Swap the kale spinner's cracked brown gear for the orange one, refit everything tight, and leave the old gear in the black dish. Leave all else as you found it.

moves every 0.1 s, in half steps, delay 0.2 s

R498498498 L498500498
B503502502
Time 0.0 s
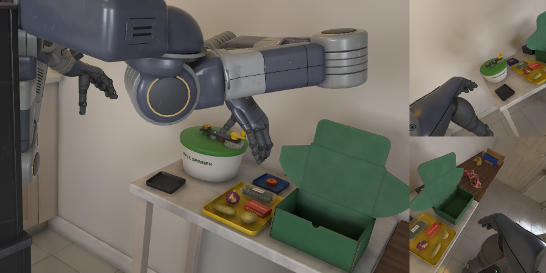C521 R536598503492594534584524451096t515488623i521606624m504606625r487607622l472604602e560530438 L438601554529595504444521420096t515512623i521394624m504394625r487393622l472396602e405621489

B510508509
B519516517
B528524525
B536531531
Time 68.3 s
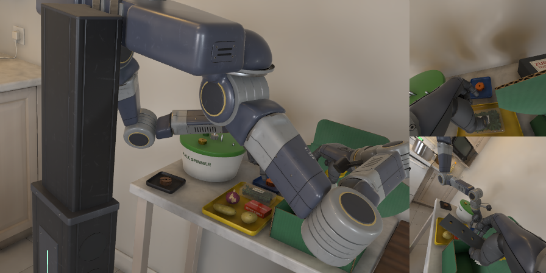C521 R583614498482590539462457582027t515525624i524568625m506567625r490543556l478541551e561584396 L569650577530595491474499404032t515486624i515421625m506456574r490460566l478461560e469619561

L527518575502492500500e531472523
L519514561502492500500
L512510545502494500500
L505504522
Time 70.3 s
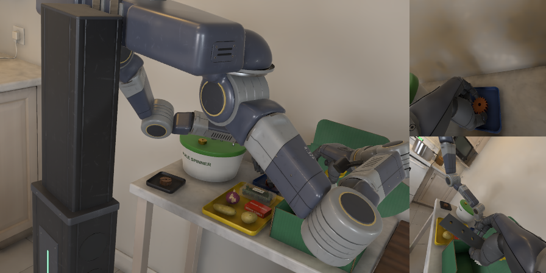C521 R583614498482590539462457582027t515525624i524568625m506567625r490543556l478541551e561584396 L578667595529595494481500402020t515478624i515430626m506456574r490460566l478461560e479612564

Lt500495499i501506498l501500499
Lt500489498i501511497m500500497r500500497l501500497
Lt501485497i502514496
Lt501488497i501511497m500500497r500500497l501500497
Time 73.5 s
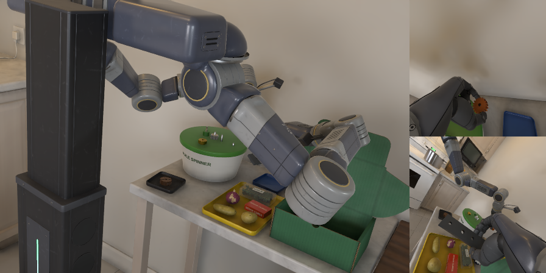C521 R556614539474590534445457572027t515526624i523568625m508568625r490543556l478541551e557584433 L548628622530595500502500400019t515477624i515432625m506455565r490458558l479459552e456599586

B498552562
B498544553
B499533540
B500521526
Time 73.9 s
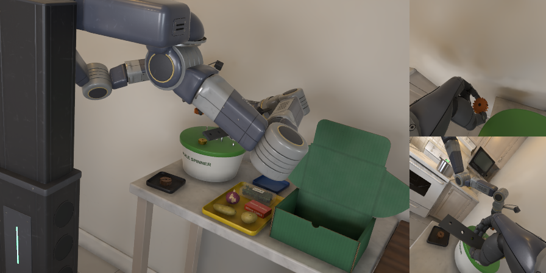C521 R525614569468590529433457560027t515526624i523568625m508568625r490543556l478541551e545584466 L501627649530595506521500402019t515477624i515432625m506455565r490458558l479459552e419599597

Lt500493499
Lt500494499
Lt500493499
Lt500494499
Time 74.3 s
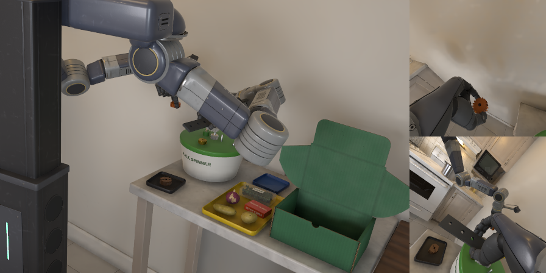C521 R517614575467590527430457557027t515526624i523568625m508568625r490543556l478541551e542584474 L490627654529595507525500403018t515477624i515432625m506455565r490458558l479459552e410599598

hold
hold
hold
hold
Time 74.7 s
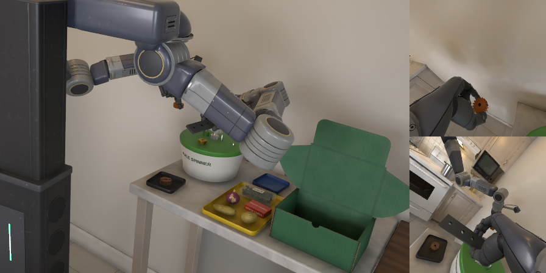C521 R518614575467590527430457557027t515526624i523568625m508568625r490543556l478541551e542584474 L490627654529595508525500403018t515477624i515432625m506455565r490458558l479459552e410599598

hold
hold
hold
hold
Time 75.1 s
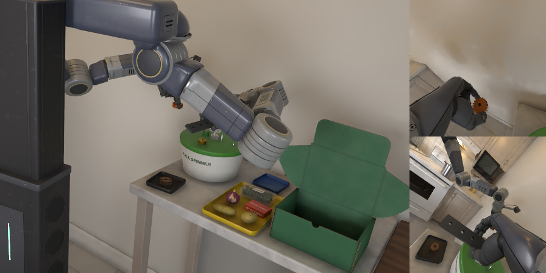C521 R518614575466590528430457557027t515526624i523568625m508568625r490543556l478541551e542584474 L491627654529595508525500403018t515477624i515432625m506455565r490458558l479459552e410599598

Rt502516496i500495499m498490497 L504498490500508500500
L515498479500516500500
L525498467500524500500
L534498459500532500500
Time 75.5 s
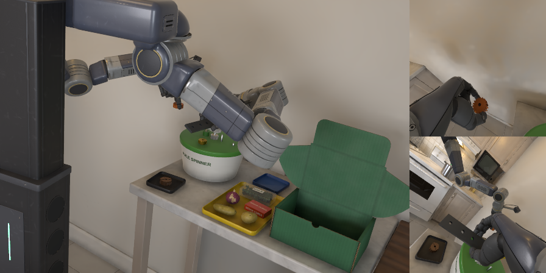C521 R518614575467590527430457557027t516526624i523568625m506567625r490543556l478541551e542584474 L492627652529596506519500402018t515477624i515432625m506455565r490458558l479459552e410599598

L536498457500534500500
L538498458500534498500
L538498458500536498500
L536496457500536500500
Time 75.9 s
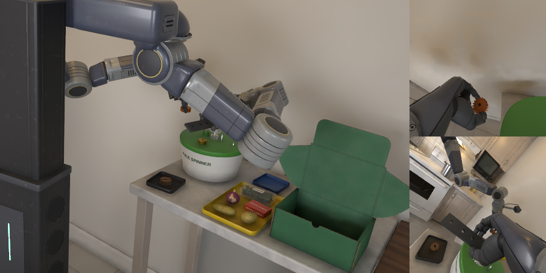C521 R518614575467590527430457557027t516525624i523568625m506567625r490543556l478541551e542584474 L501627643530595499495500400018t515477624i515432625m506455565r490458558l479459552e410600597

L536496455500534500500
L538496456500534498500e508492502
L538498458500534498500
L536498457500534500500
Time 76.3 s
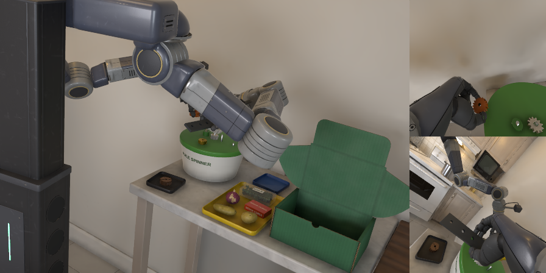C521 R518614575467590527430457557027t516525624i523568625m506567625r490543556l478541551e542584474 L510627633528595491468500405018t515477624i515432625m506455565r490458558l479459552e411600597

L536496457500536500500
Rt500516495 L538496458500536500500
L538496458500534500500
L538498456500534498500
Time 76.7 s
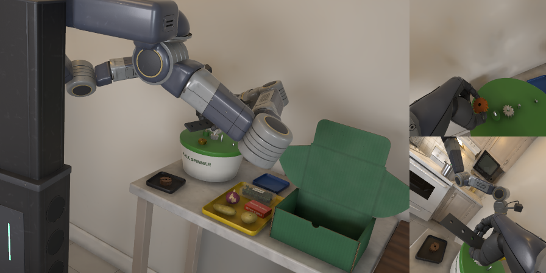C521 R518614575467590527430457557027t516526624i523568625m506567625r490543556l478541551e542584474 L518627623524596484444500417018t515477624i515432625m506455565r490458558l479459552e415598596

L538498456500534498500
L536498457500534500500
L534498459500532500500
L530500463498530498500
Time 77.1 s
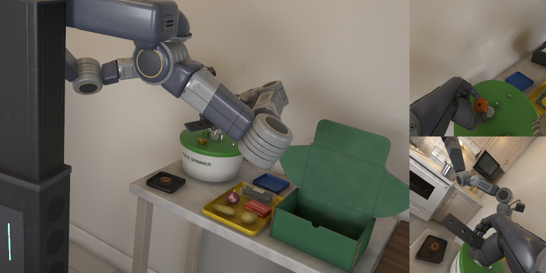C521 R518614575467590527430457557027t516526624i523568625m506567626r490543556l478541551e542584474 L527627614519596478424500435018t515477624i515432625m506455565r490458558l479459552e421594595

L519510475500520498500
L509518488500508500500t501493499
Rt499516496 L500514494500502500500t501494499
hold
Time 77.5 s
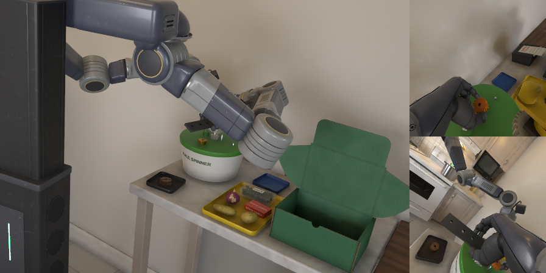C521 R518614575467590527430457557027t516526624i523568625m506567626r490543556l478541551e542584474 L532629608515596475415500447018t515477624i515432625m506455565r490458558l479459552e425593593

hold
hold
R502502494500508500500 L498498500500504500500
R511508488500516500500 L498500500500508500500
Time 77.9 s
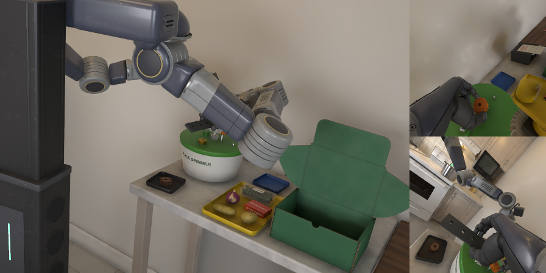C521 R518614575467590527430457557027t515526624i523568625m506567626r490543556l478541551e542584474 L532630608516596475415500447018t516477624i515432625m506455565r490458558l479459552e425593593

R517514483500524500500 L496500498500508500500
R519518479500528500500 L496500498500506500500
R517516481500524498500 L496498500500504500500
R511510486500518498500e479502475
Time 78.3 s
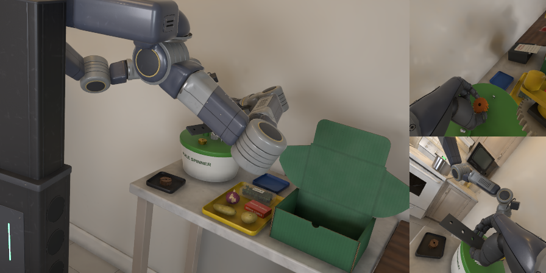C521 R522617572471590532441457568027t515526624i523568625m506567626r490543556l478541551e536587466 L532630608514596474412500452018t516477624i515432625m506455565r490458558l479459552e425592593

R504504494e493498488
Re500498498
hold
hold
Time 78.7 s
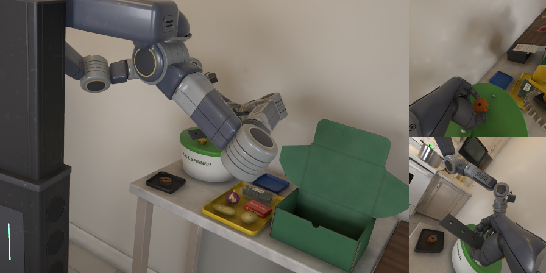C521 R524619571474590535446457573027t515526624i523568625m506567626r490543556l478541551e533587462 L532630608514596474412500453018t516477624i515432625m506455565r490458558l479459552e426592593

hold
hold
L496502498502502498500
L496508496
L496510498
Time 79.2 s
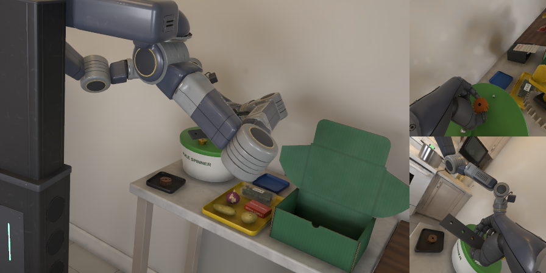C521 R524619571474590535446457573027t515526624i523568625m506567626r490543556l478541551e533587462 L532631608514596474412500453018t516477624i515432625m506455565r490458558l479459552e425593593

L498508498
L498508498
L498510498t499494499
L496510498
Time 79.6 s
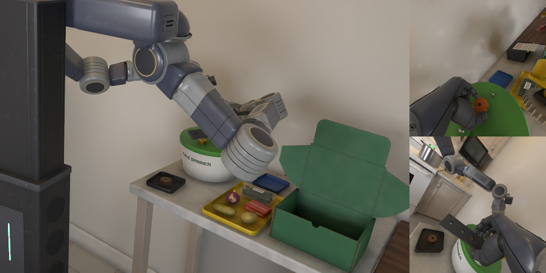C521 R524619571474590535446457573027t515526624i523568625m506567626r490543556l478541551e533587462 L532633608514596475411501454018t516477624i515432625m506455565r490458558l479459552e425593592

L496510498
L496510498e500498502
L496510498
L496508500
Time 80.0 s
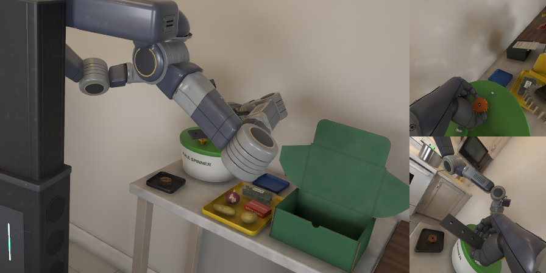C521 R524619571474590535446457573027t515526624i523568625m506567626r490543556l478541551e533587462 L532636608514596474411501454018t515477624i515432625m506455565r490458558l479459552e425594592

L498510498
L498508498
hold
L496498498t501492498i501508498r499499499
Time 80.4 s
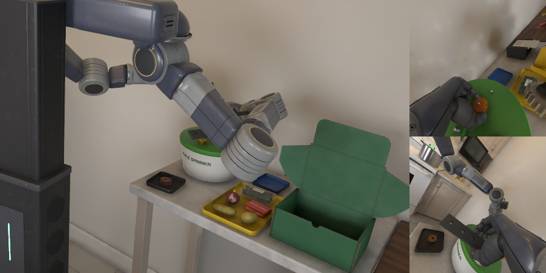C521 R524619571474590535446457573027t515526624i523568625m506567626r490543556l478541551e533587462 L532638608514596474411501454018t515477624i515432625m506455565r490458558l479459552e425594592

Lm500500499
Lt501492498m500500498r500499498l500500499
hold
hold
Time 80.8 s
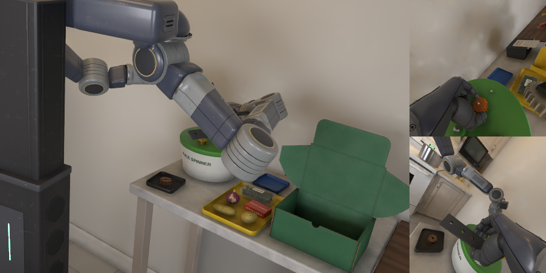C521 R524619571474590535446457573027t515526624i523568625m506567626r490543556l478541551e533587462 L532638608514596474411501454018t515477624i515432625m507455564r490457557l478459552e425594592

hold
R498498504498508500500 L496496500t500495499i500505499
R499500512494516500500 Lt500499500i500501500
R501502520490522500500 L496494498t500501500i500499500
R503502524488530499500 L498490498t500503500i500498500
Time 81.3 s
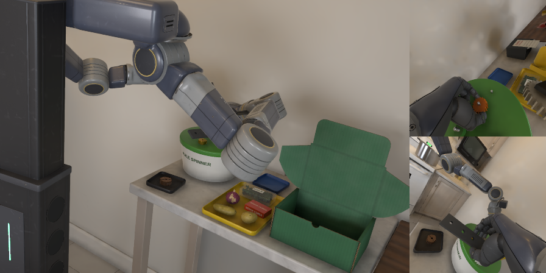C521 R524619572476591534451459577027t515526624i523568625m506567626r490543556l478541551e533586462 L532638608514596474411501454019t515477624i515431625m507455563r490457556l478459551e425594592

R503502526488532499500e524462505 L496476502t500504500i500497500
R505502526488532497500 L494456502t500506500i500493500m500500502r500501502l500501501
R505502526488534497500 L488438507t500506500i500492500m500501506r500500503l501502503
R503502526488534499500 L475434513498500498500m500501507r500501504l501502505
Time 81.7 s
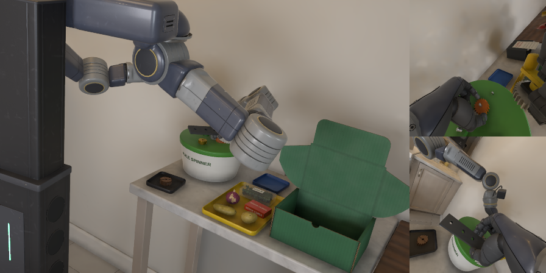C521 R526620578484594529470467589027t515526624i523568625m506567626r490543556l478541551e539578463 L532633608514596475411501454025t515481624i515427625m507455564r490457557l478459552e425593593

R503502528488534499500 L449452526492500496500m500501507r500503504
R503500528488532499500 L422478537486498493500i500499500m500500505r500503504
R501500528490532500500e528470547 L410496542482496491500r500502503l500500502
R501502528490534500500e518512545 L408504540482498491500r500500502
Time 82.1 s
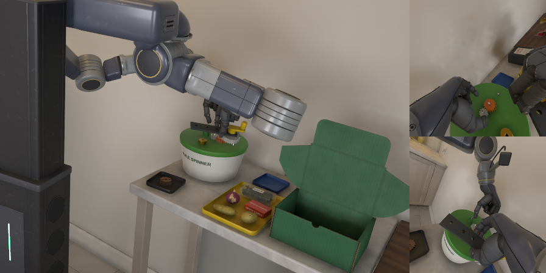C521 R528621584491597523493476597027t515526624i523568625m506567626r490543556l478541551e547564471 L522623614517594470412501453031t515485624i515421625m507457573r490460562l479461556e416595597

R505502528488534499500e514538547 L408504540482498491500r500500502l500500502
R509502528488534499500e514540553 L414504538484498491500l500500502
R509502528488536499500 L433504529488498493500r500499501
R507502528488536499500 L451502520490498496500r500499501
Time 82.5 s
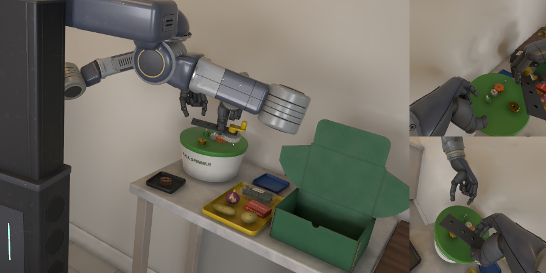C521 R529622590496599516517485597027t515526624i523568625m506567626r490543556l478541551e551569481 L503623623525588459413501451032t515485624i515421625m506456574r490461565l479461559e401604598

R505502528488534499500 L474500509
R505502528488532499500
R505504526488532499500
R505506526488532499500
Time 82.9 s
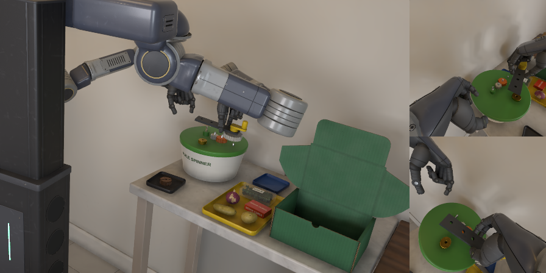C521 R531623597499600507542494591027t514526624i523568625m506567626r490543556l478541551e553574496 L497624625527585455414501450032t515486624i515421625m506456574r490460566l479461559e397606597

R503508526490524498500
R503512526494514498500e500498550
R505518526498506500500e496504536
R505520522500502500500e495508526
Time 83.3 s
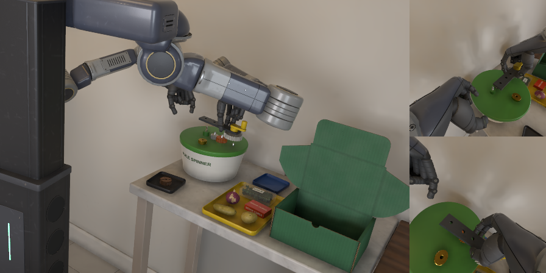C521 R533626603500600500558500582027t514526624i523568625m506567626r490543556l478541551e553575510 L497624625527585455414500450032t515486624i515421625m506456574r490460566l479461559e397606597

R501514512e495506518
hold
R498498500t501515496m500489495
hold
